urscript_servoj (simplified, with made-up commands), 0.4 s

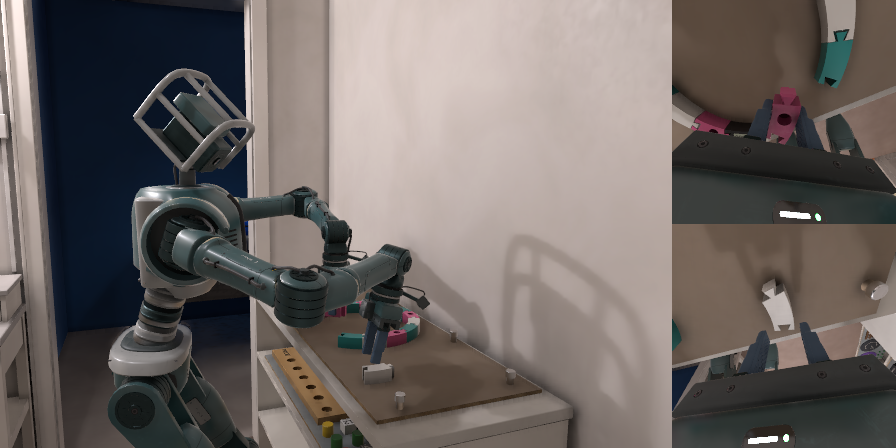R joints 73 48 -75 97 -92 103 41, 434 -242 73, -23 -3 -97, 13 -99 0, 44. L joints 95 24 -100 107 92 -81 -126, 397 47 87, 0 1 -100, -48 -88 -1, 32. Torso joints 397. Base. Camera 192 -1317 512, 15 98 -14, 99 -15 0
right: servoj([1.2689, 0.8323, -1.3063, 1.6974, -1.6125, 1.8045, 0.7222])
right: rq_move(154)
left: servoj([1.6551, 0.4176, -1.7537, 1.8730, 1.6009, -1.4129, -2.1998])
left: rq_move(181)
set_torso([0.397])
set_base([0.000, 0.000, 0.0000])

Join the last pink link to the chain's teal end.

right: servoj([1.2672, 0.8324, -1.3083, 1.6971, -1.6144, 1.8008, 0.7221])
left: servoj([1.6366, 0.2479, -1.7518, 1.7940, 1.5987, -1.3955, -2.2794])
left: rq_move(205)
set_torso([0.398])
set_base([0.000, 0.000, 0.0002])
